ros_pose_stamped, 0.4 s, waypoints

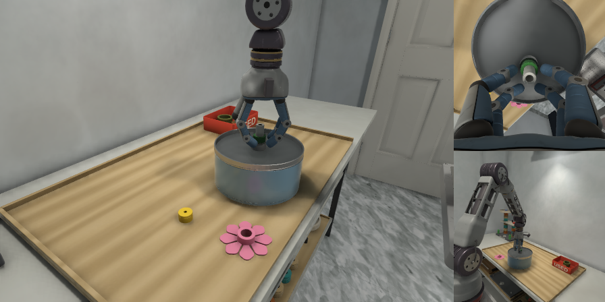R 748 155 132, 0 -1 -100, -80 -61 1, 36, tips 19 -26 146, 18 26 146, -18 16 145, -18 -17 145. Base. Camera 509 640 362, 50 -75 -44, -83 -56 1
pose: {position: {x: 0.7479, y: 0.1550, z: 0.1318}, orientation: {x: 0.896, y: -0.444, z: -0.001, w: 0.004}}
gripper: {position: 0.0362}
thumb: {thumb_x: 0.0185, thumb_y: -0.0262, thumb_z: 0.1461}
index: {index_x: 0.0184, index_y: 0.0260, index_z: 0.1464}
middle: {middle_x: -0.0184, middle_y: 0.0163, middle_z: 0.1446}
ring: {ring_x: -0.0184, ring_y: -0.0172, ring_z: 0.1447}
base: {forward: 0.0000, left: 0.0000, turn_left: 0.000}

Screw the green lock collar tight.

pose: {position: {x: 0.7424, y: 0.1484, z: 0.1326}, orientation: {x: 0.977, y: -0.211, z: -0.003, w: 0.001}}
gripper: {position: 0.0329}
thumb: {thumb_x: 0.0185, thumb_y: -0.0241, thumb_z: 0.1463}
index: {index_x: 0.0184, index_y: 0.0244, index_z: 0.1465}
middle: {middle_x: -0.0184, middle_y: 0.0231, middle_z: 0.1463}
ring: {ring_x: -0.0184, ring_y: -0.0240, ring_z: 0.1462}
